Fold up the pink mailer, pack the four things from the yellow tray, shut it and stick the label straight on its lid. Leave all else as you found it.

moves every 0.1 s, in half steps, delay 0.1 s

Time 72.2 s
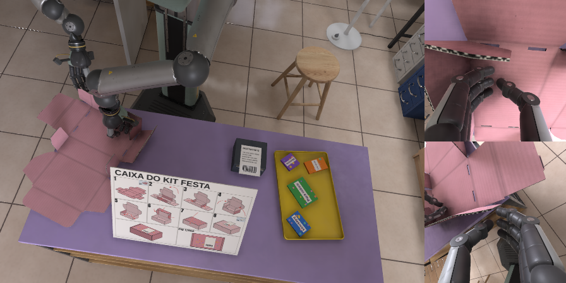C562 R399761435509582443426544551004t500488645i523510647m500510647r477510647e330664509 L438764390500600500459500409003t500511644i523490646m500490646r477490646e505662388

hold
Lt500502502
R504502497 Lr500500501
R505502495
hold
R502498500 Lt500503501i500501500
Lm500501501
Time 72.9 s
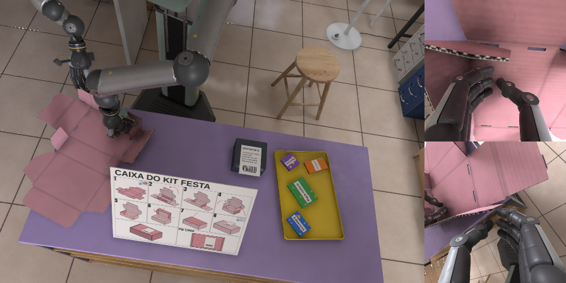C562 R399761434509582443426544551004t500488645i523510647m500510647r477510647e330665508 L438764390500600500459500409003t500510645i523489647m500489647r477490646e505662387

R500498498t500498500i500502500m500502500r500502500 Lt500504502
R488498492504500497500t500495500i500505500m500506500r500506500e499496506
R477498486507502497500t500492500i500509500m500509500r500509500e496494511 L502516502
R474496483509512492500t500489500i500511500m500511500r500511500 Lt500504502
R478496480508524488500t500488500i500512500m500512500r500511500
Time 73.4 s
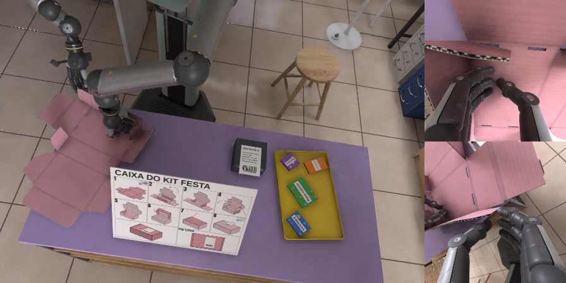C562 R396761433510583446428544554016t500483645i523516647m500516647r477516647e330663509 L438764390500600500459500409003t500511645i523490647m500490647r477490647e505662387

R484498479499530486500t500487500i500512500m500512500r500512500
R489500476489534484500t500487500i500510500m500510500r500510500 Lt500505502
R491504475489538476500t500488500
R497502472497540464500t500490500
R505500473510542455500t500492500
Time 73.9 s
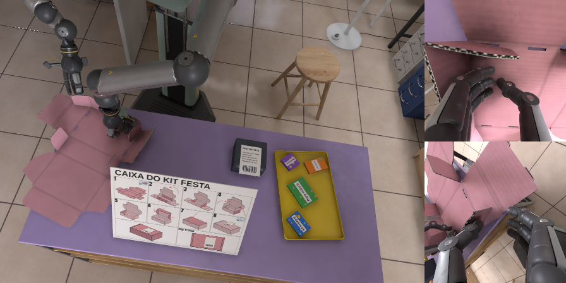C562 R392761427508580441457556570046t500467645i523531647m500531647r477530647e330666510 L438764390500600500459500409003t500511645i523490647m500490647r477490647e505662387

R515498473521542451500
R524494475534540453500 Lt500505502m500499500
R526490477547538458500t500498500e511476418 Lm500499500r500499501
R530488478553540469500t500501500i500499500m500499500r500499500e520474394 Lt500506502m500499500
R534484477553542481500t500507499i500497499m500497499r500497499 Lm500500501
